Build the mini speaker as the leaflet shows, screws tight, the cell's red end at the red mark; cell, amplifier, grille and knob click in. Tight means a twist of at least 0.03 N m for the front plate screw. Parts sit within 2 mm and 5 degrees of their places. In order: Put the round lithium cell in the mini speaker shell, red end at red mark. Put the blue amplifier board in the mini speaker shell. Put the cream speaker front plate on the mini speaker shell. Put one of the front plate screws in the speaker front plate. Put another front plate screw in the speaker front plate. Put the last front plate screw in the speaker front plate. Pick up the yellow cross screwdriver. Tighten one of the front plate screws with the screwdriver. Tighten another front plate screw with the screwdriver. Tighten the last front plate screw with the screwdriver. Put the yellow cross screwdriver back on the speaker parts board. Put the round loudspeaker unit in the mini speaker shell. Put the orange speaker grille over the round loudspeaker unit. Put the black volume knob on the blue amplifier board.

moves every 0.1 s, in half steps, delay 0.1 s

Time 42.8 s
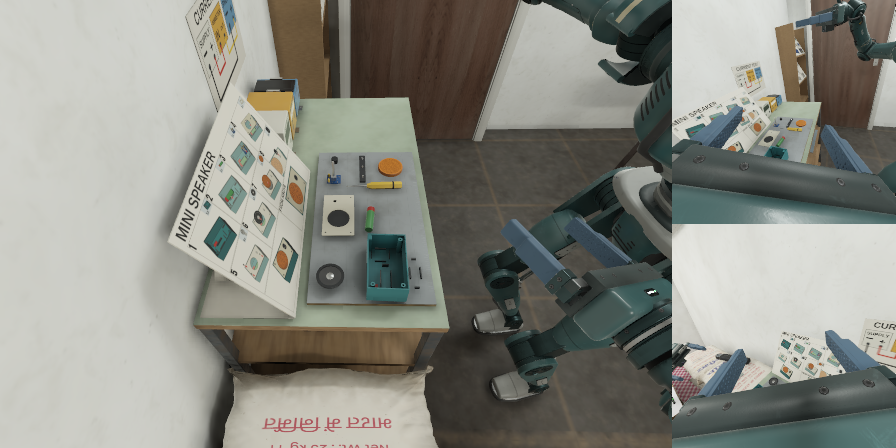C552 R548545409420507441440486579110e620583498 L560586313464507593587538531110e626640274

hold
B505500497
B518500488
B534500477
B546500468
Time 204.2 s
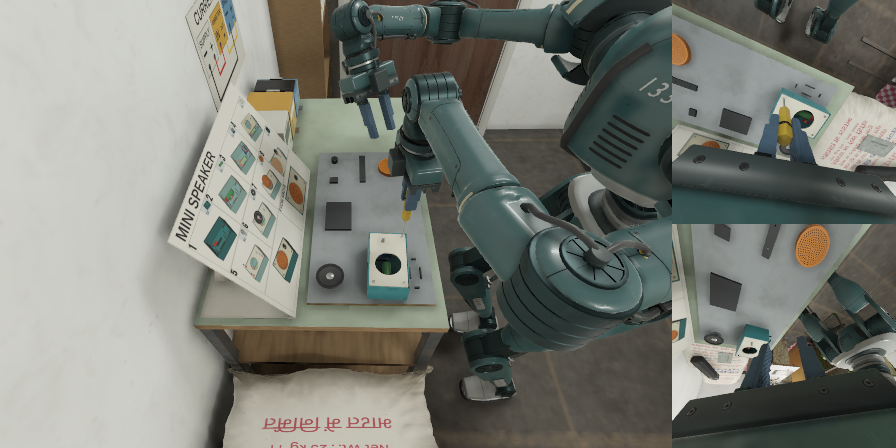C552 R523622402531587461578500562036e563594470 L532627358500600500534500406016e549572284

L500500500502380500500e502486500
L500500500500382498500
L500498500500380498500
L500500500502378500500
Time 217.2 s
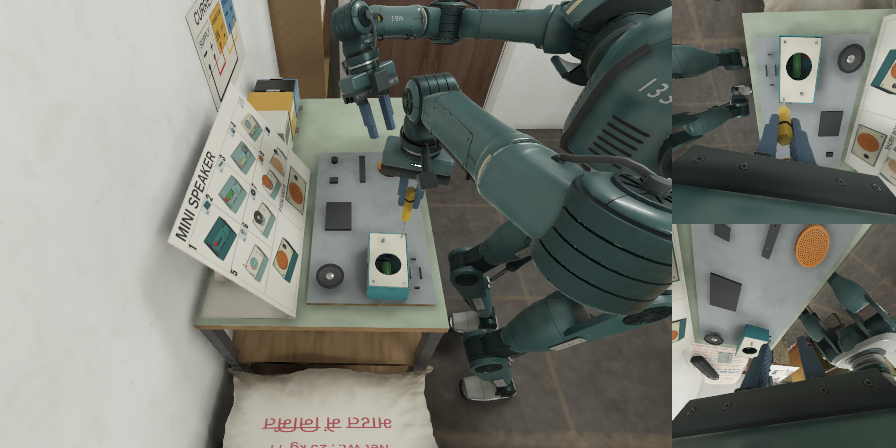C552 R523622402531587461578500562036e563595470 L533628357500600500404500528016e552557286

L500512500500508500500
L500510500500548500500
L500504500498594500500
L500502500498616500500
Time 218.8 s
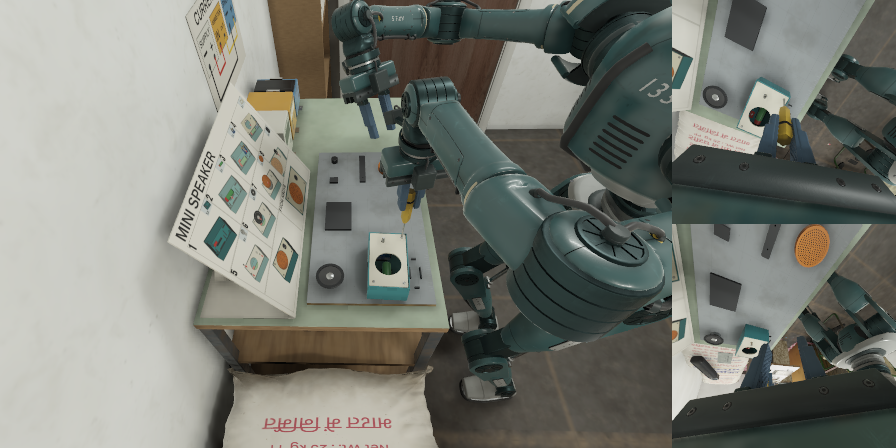C552 R523622402531587461578500562036e563595470 L532629357500600500600500508016e549567284

L500502500500620502500
L498502500500620502500
L498502502500620500500e500504498
L498502502500620500500
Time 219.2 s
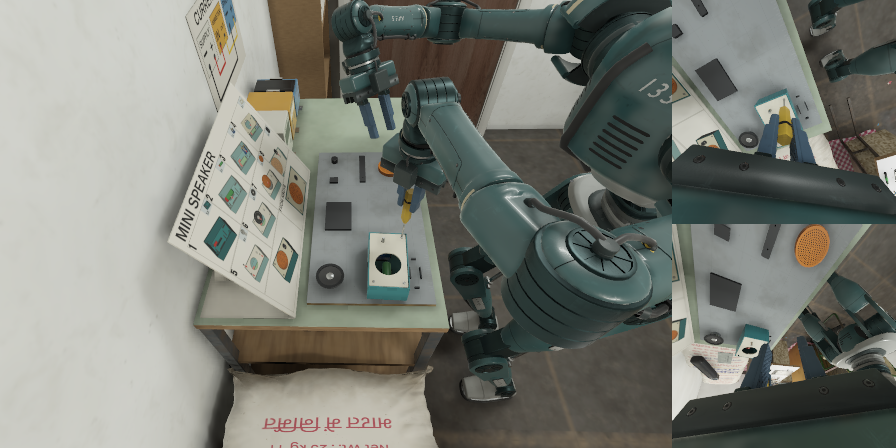C552 R523622402531587461578500562036e563595470 L532629357500600500569500428016e549570284

L500502502500620502500
L500502502500620502500
L500500500500612500500
L500496500500570500500
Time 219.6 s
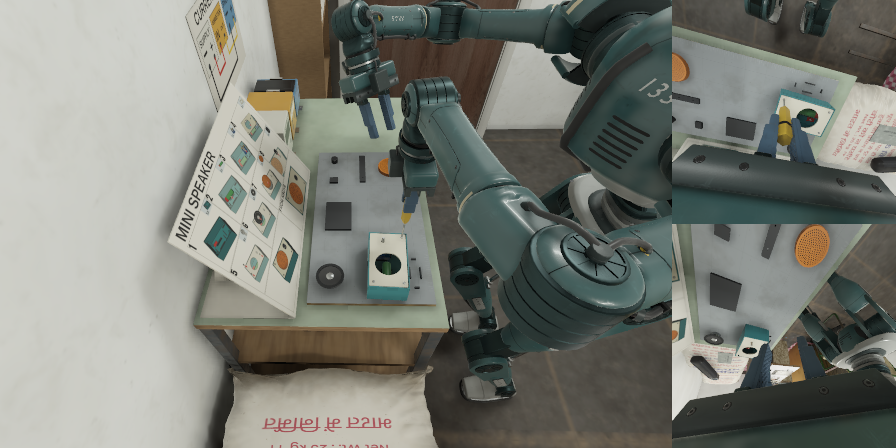C552 R523622402531587461578500562036e563594470 L532629358500600500478500403016e549572284

L500490500500520500500
L500490502500456500500
L500494502500406500500e501484504
L500500500500384500500
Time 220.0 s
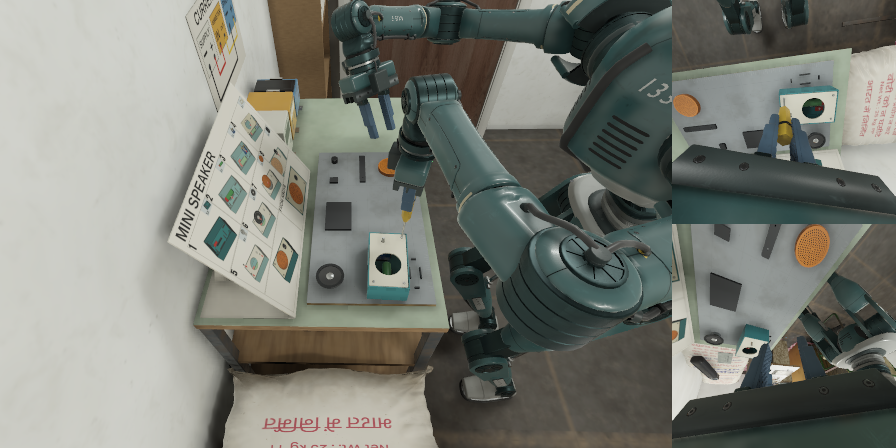C552 R523622402531587461578500562036e563594470 L532628358500600500480500402016e549571284

L500500498502380500500
L500500498502380500500
L500500500502380500500e502486502
L500500500500380500500
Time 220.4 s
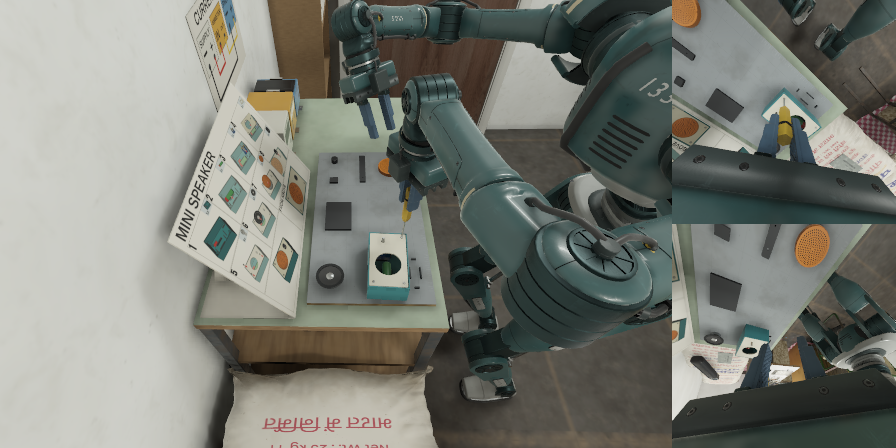C552 R523622402531587461578500562036e563594470 L532628357500600500554500416016e549569284

L500500500500380500500
L500498500502380500500
L500500500502380500500
L500500500500380498500e502484502
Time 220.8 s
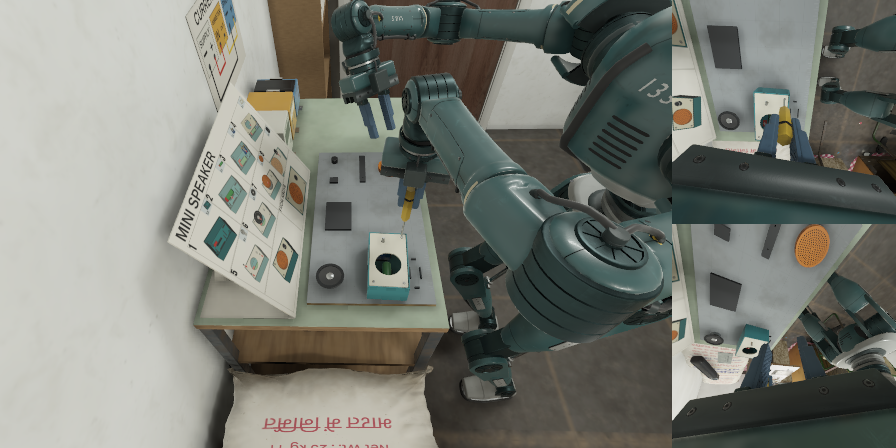C552 R523622402531587461578500562036e563595470 L532628357500600500600500499016e550567284

L500500500500380498500
L500498500500380500500
L502500500500380500500
L502500500500380500500
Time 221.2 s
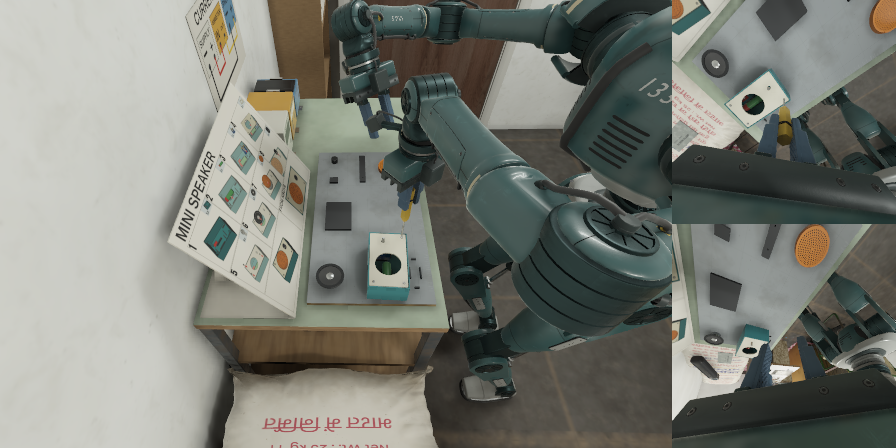C552 R523622402531587461578500562036e563594470 L532628357500600500564500577016e550563285

L500500500500380500500e504482501
L500500500500380500500
L500498500502378500500
L500500500502380500500
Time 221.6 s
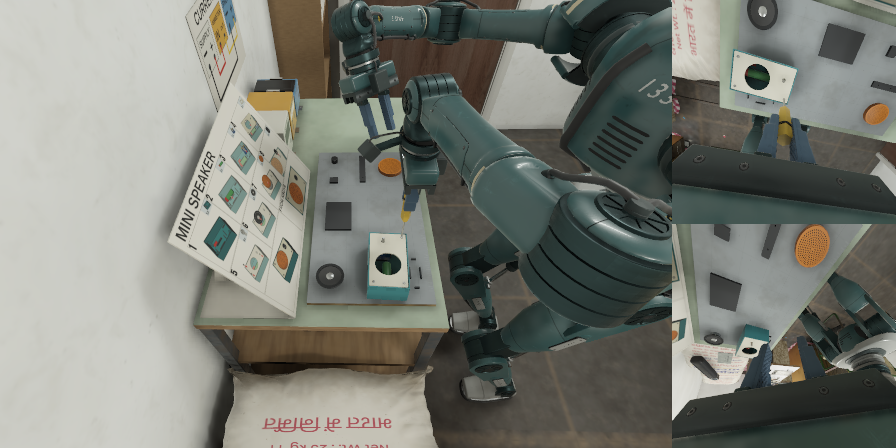C552 R523622402531587461578500562036e563595470 L532628357500600500492500600016e551561285

L500500500500380500500
L500500502500380498500e503478508
L500500502502388498500
L500498500500428500500
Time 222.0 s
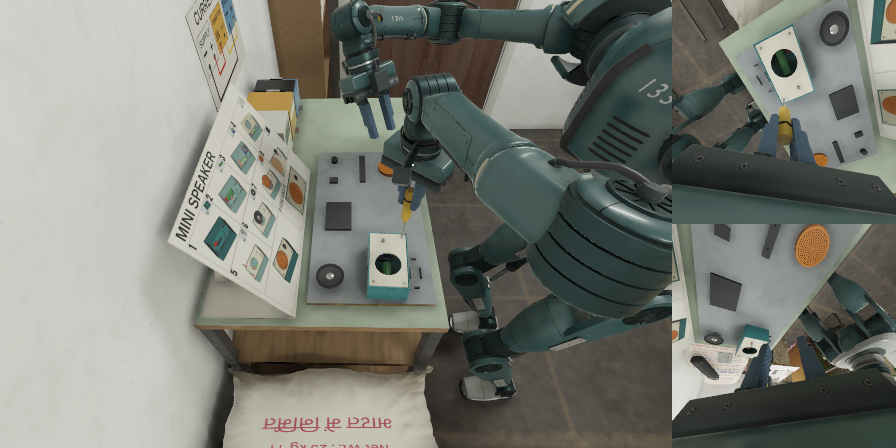C552 R523622402531587461578500562036e563594470 L533628358500600500412500548016e551556286

hold
L500500500500496500500
hold
hold
L500506500
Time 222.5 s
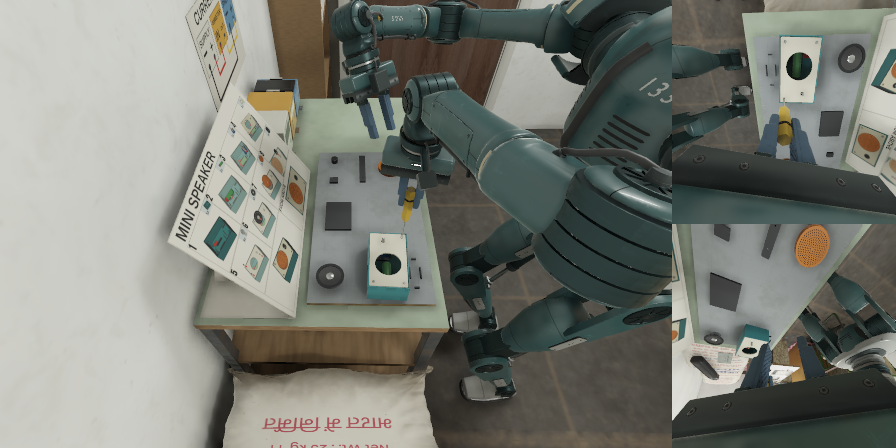C552 R523622402531587461578500562036e563594470 L533628358500600500404500528016e552556286

L500512500500508500500
L500514500500548500500
L500512500500594500500
L500510500500616500500
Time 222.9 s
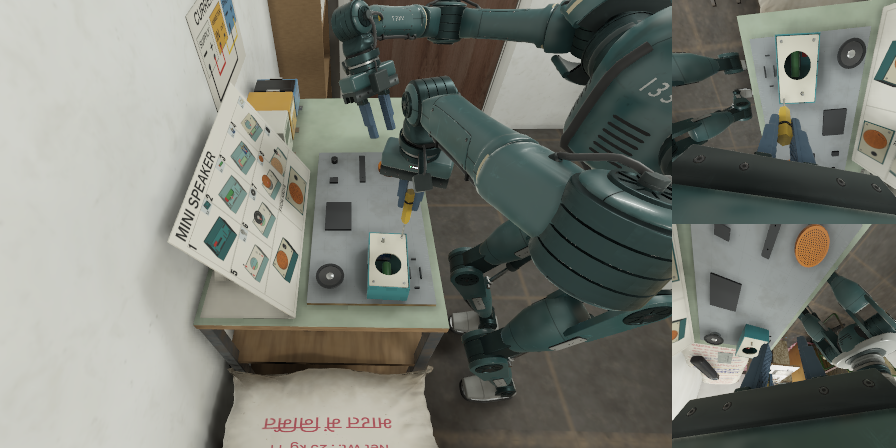C552 R523622402531587461578500562036e563594470 L533629358500600500413500550016e551558286

L500510498500622502500
L500510498500622502500e497516496
L498510498500622500500e497514496
L498510500500622500500e497516496
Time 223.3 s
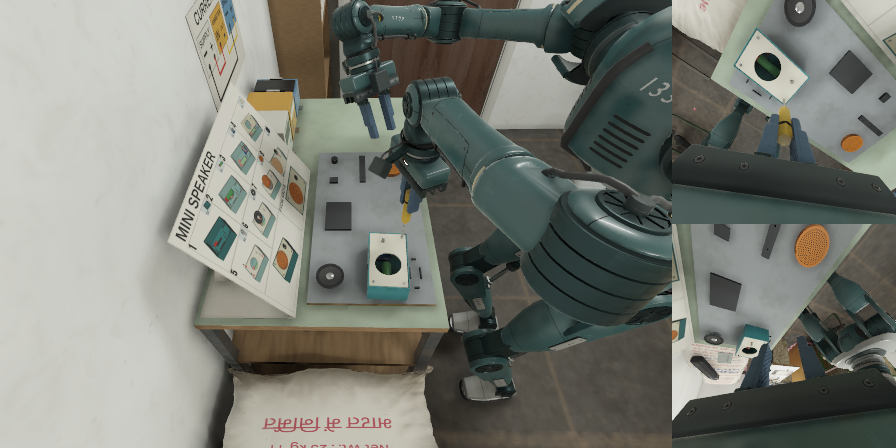C552 R523622402530587461578500562036e563594470 L533629357500600500484500599016e550561285

L498510498500622500500
L498510500500620502500
L498510500500620502500
L498510500500622502500
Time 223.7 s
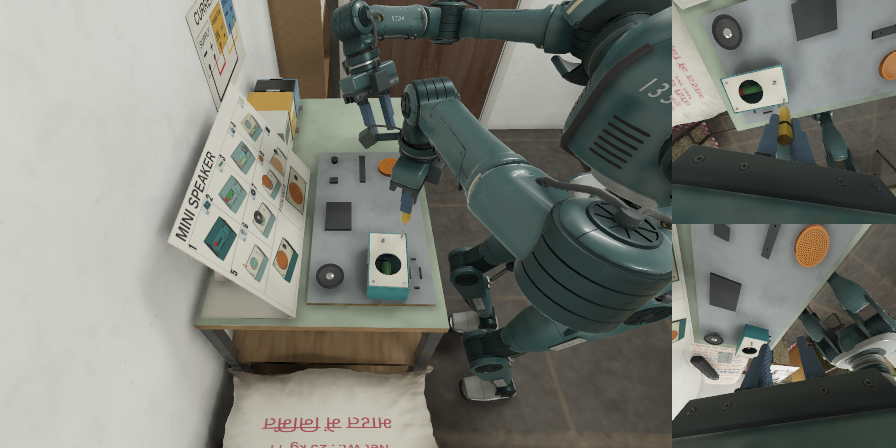C552 R523622402530587461578500562036e563594470 L533629357500600500566500575016e550565285

L498510500500622500500
L498510500500622500500e499512494
L498510500500622500500e499510496
L498510500500622502500e499512496
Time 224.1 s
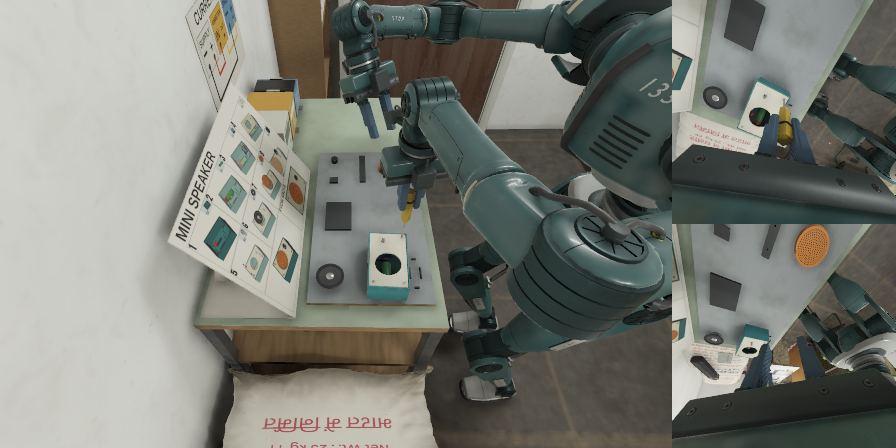C552 R523622402530587461578500562036e563594470 L533629357500600500600500496016e549567285

L498510500500614500500e499514494
L498510500502572500500e499510496
L498510500502528500500
hold
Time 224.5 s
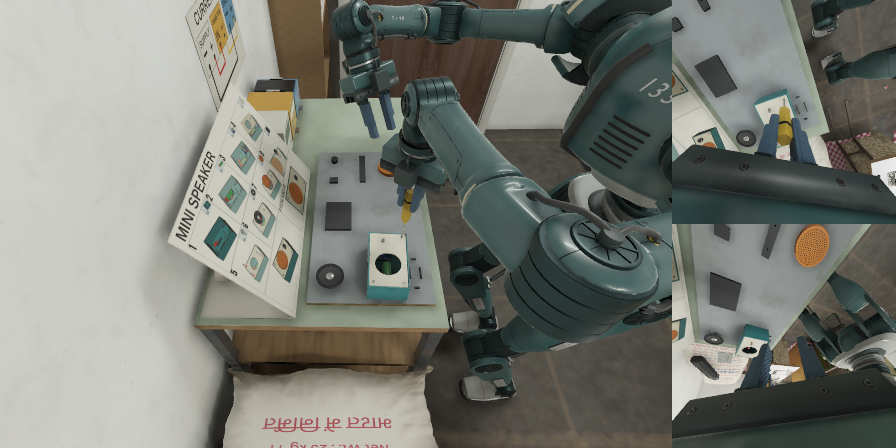C552 R523622402531587461578500562036e563594470 L532629357500600500577500436016e549568284

hold
L498510500500550500500
L500510502500600502500
L500510502500620502500
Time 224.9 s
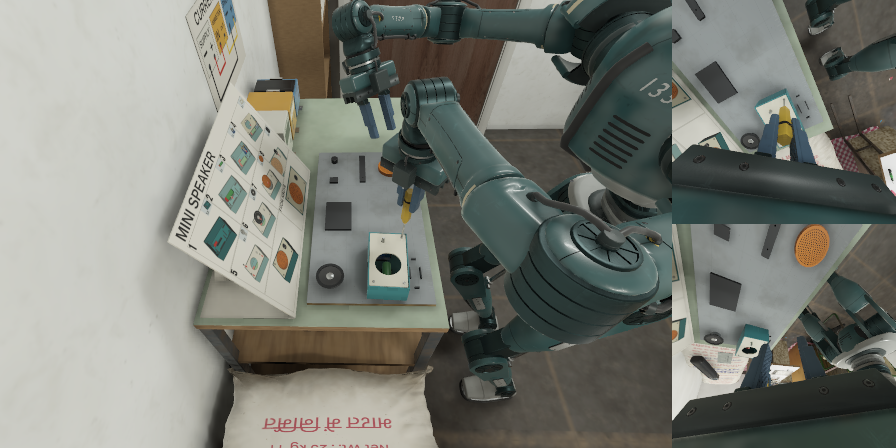C552 R523622402531587461578500562036e563594470 L532629358500600500559500419016e549569284

L500510500500612500500
L498510500500572500500
L498510500500528500500
hold
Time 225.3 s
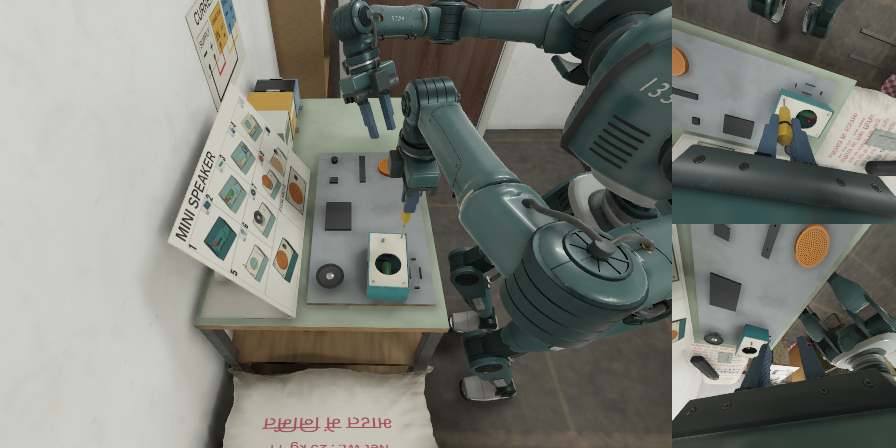C552 R523622402531587461578500562036e563594470 L532629358500600500501500400016e549571284

hold
L500506500502492500500
L500500500502484500500
L500490500
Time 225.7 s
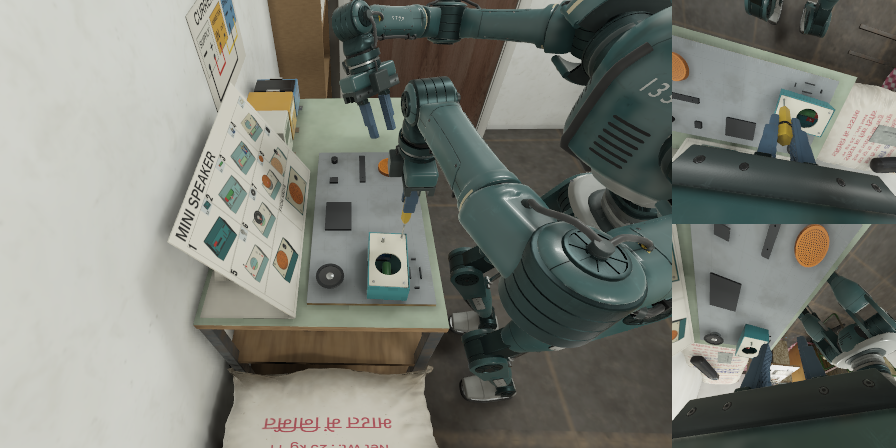C552 R523622402531587461578500562036e563594470 L532629358500600500501500400016e549571284

L500478502500490500500
L498478502503476504500e504482497
L499488504507454505500e505486493
L497496505513430504500e507494483
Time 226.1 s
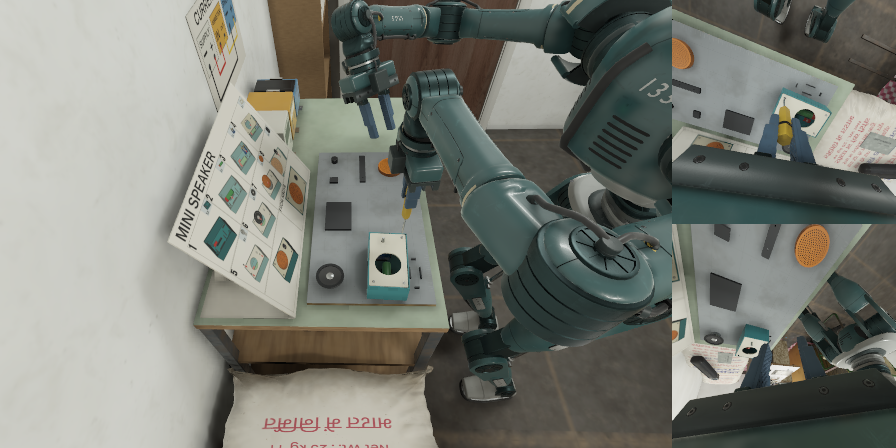C552 R523622402531587461578500562036e563594470 L532626358499600501513501401016e549568284

L497498507517416503500
L495498507521408502500
L497498509522406500500
L497498509524404498500
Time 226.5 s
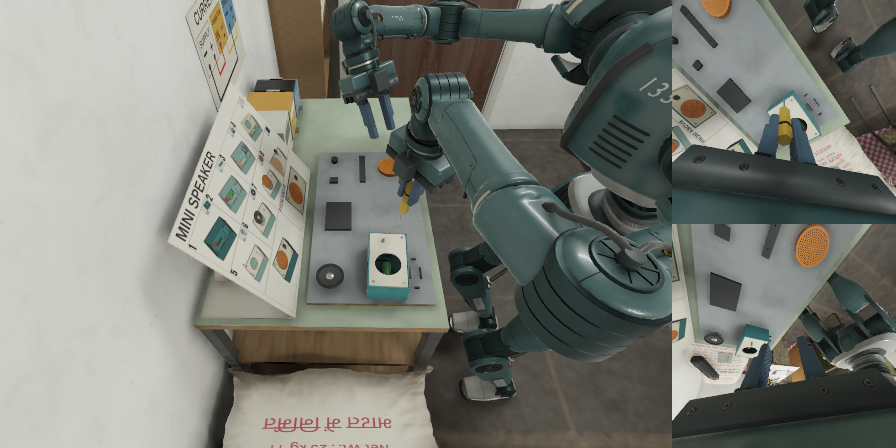C552 R523622402531587461578500562036e563594470 L532625359493599510565512425016e551568280

L495498509526404495500e509498482
L495498507527406493500
L497498507529408491500
L497500507530408487500
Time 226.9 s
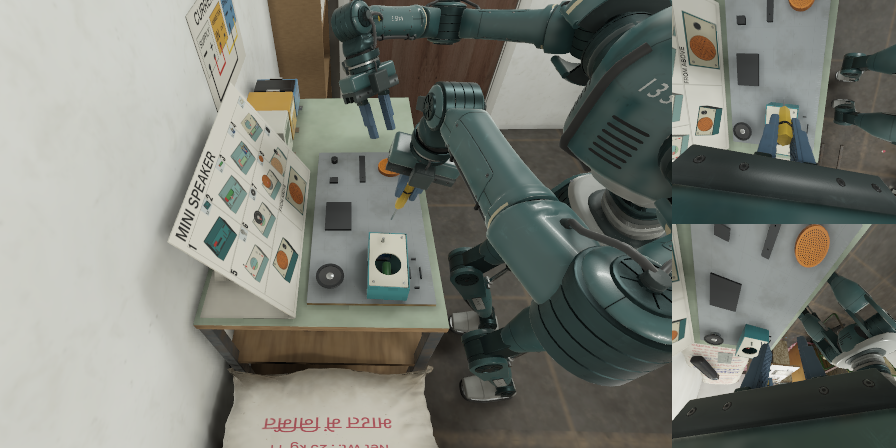C552 R523622402531587461578500562036e563595470 L531625361485597520598518488016e553568276

L497500507532410484500
L497498507534410484500
R500500498 L497498509537410481500
R499500484 L497498509539412479500e509516480
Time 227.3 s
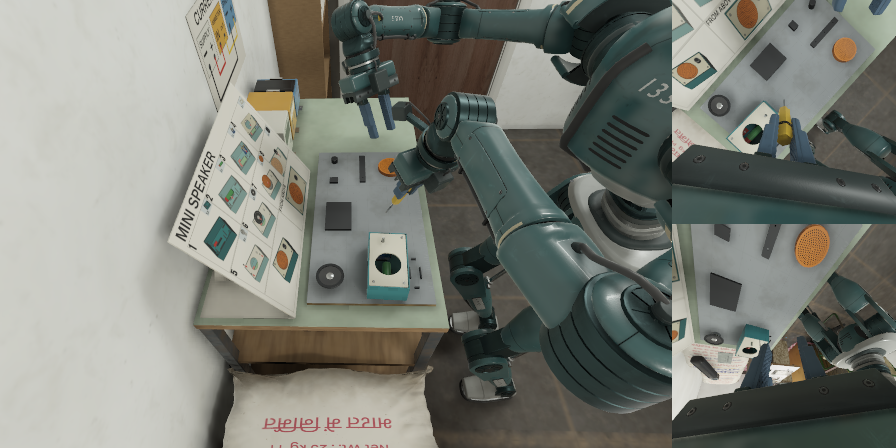C552 R523622402531587461578500562036e562594470 L530625363476592531579500561016e555572271

R498498468 L497500507540414475500e509518482
R497496446 L495500507540416473500
R493494426 L497500507542418472500
R493494412 L497498507543418470500
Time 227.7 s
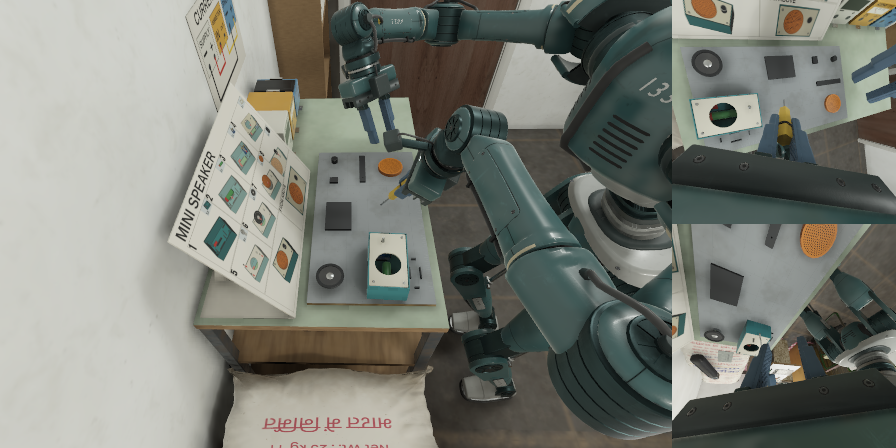C552 R523621396531587461578500562036e560594466 L530624364470587539533471590016e556576268

R494494406 L497498505545422470500e509528484
R498502417500500500500 L497500505541434470500
R501510435 L499502504534444474500
R503516459 L499500504525460481500
